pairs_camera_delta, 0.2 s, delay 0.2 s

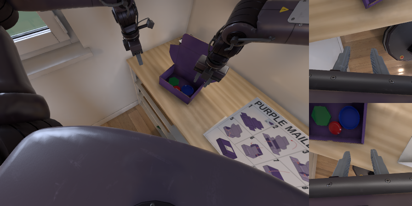R 218 -99 522, 0 37 93, 83 52 -21, 40. L -77 -225 574, 13 42 90, 28 85 -45, 40. Base. Camera 630, 0 -47 -88

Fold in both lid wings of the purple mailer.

R: position x=+11 y=-4 z=-7 rotation rx=+0.3 ry=-4.4 rz=-10.8 | L: position x=+0 y=+0 z=+0 | base forward=+0 left=+0 turn_left=+0.0
